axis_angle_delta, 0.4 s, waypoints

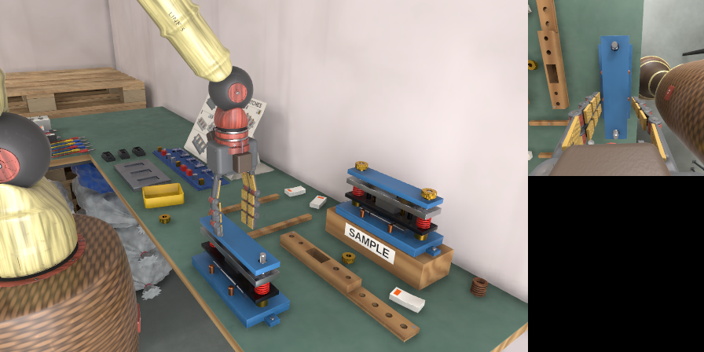R 411 28 158, 1 0 -100, -95 -32 -1, 64. Base. Camera 248 -696 570, 28 88 -38, 96 -29 2

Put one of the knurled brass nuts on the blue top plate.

position: -3.2 8.3 2.6; rotation: 0.00 0.00 1.00 18.2; gripper: 4.9
base: 0.0 0.0 0.0
